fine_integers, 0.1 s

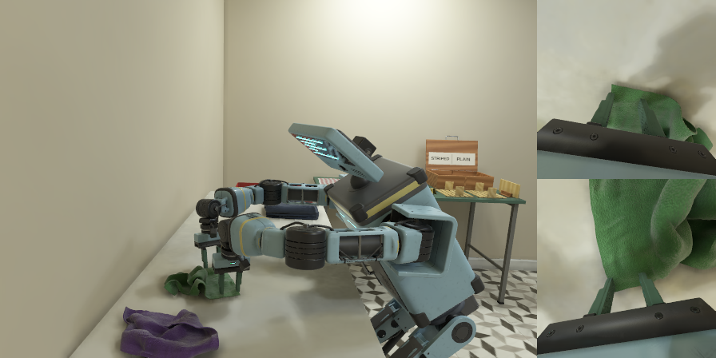R 633 -135 21, -7 14 -99, 92 40 -1, 42. L 574 58 22, 3 -14 -99, 98 22 0, 42. Base. Camera 599 1206 597, -12 -98 -19, -99 12 3
63285,-13455,2124,-16481,-25127,-1125,4241,57403,5830,2213,18908,23621,-1317,4173,0,0,0

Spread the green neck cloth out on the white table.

63285,-13450,1364,-16480,-25126,-1120,4241,57412,5837,1434,18914,23635,-1329,4173,-2,-20,0
